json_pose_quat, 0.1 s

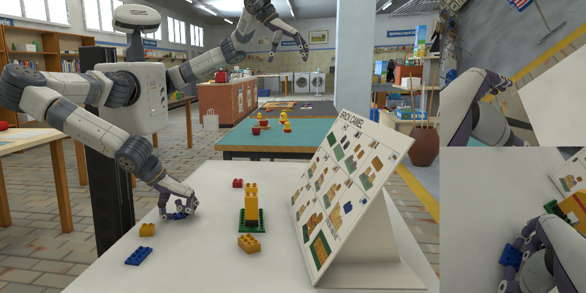R 380 -467 -4, -1 0 -100, 81 59 0, 15, tips 17 25 107, 18 67 107, 6 44 68, -10 40 61, -21 40 55. L 629 -10 408, 0 0 -100, -100 0 0, 96, tips 15 12 123, 21 -106 124, 4 -106 125, -13 -107 122, -28 -104 102. Base. Camera 715 -1287 383, -25 94 -22, 97 25 -4
{"right": {"position": [0.380, -0.467, -0.004], "rotation": [0.002, -0.451, -0.892, 0.001], "gripper": 0.015, "thumb": [0.017, 0.025, 0.107], "index": [0.018, 0.067, 0.107], "middle": [0.006, 0.044, 0.068], "ring": [-0.010, 0.040, 0.061], "little": [-0.021, 0.040, 0.055]}, "left": {"position": [0.629, -0.010, 0.408], "rotation": [0.000, 0.707, -0.707, 0.000], "gripper": 0.096, "thumb": [0.015, 0.012, 0.123], "index": [0.021, -0.106, 0.124], "middle": [0.004, -0.106, 0.125], "ring": [-0.013, -0.107, 0.122], "little": [-0.028, -0.104, 0.102]}, "base": [0.000, 0.000, 0.000]}

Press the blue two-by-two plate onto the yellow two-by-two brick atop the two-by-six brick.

{"right": {"position": [0.390, -0.469, 0.014], "rotation": [0.002, -0.463, -0.886, 0.001], "gripper": 0.001, "thumb": [0.018, 0.036, 0.103], "index": [0.019, 0.056, 0.103], "middle": [0.006, 0.044, 0.065], "ring": [-0.010, 0.041, 0.058], "little": [-0.021, 0.040, 0.054]}, "left": {"position": [0.629, -0.011, 0.408]}}
